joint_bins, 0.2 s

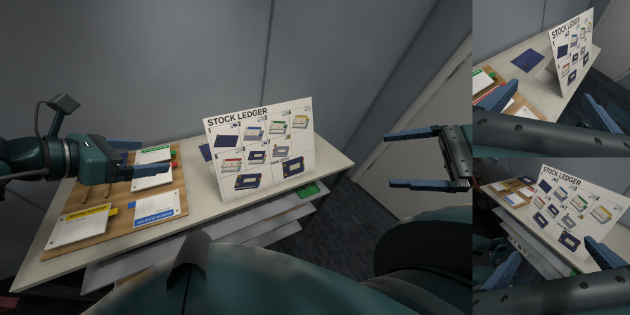R joints -35 45 74 122 -62 93 -63, 277 -411 272, 57 64 -52, 82 -50 28, 110. L joints 30 44 -13 139 -109 79 8, 405 124 271, 50 -66 -56, -79 -62 2, 110. Torso joints 389. Base. Camera 110 -17 520, 69 -15 -70, -21 -98 0

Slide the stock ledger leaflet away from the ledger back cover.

128 128 128 128 128 128 128 255 128 128 128 128 128 128 128 255 128 137 127 107
